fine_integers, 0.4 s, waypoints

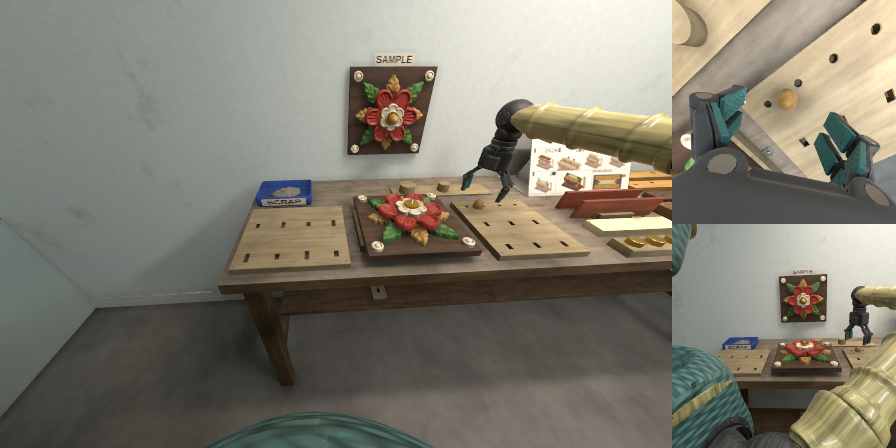R 913 -247 39, -1 0 -100, -52 -86 1, 96. Camera 134 24 405, 76 24 -60, 30 -96 0
91321,-24688,3916,30212,-8389,-165,9648

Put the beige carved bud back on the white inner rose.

91921,-25305,3747,30173,-8392,-22,9649
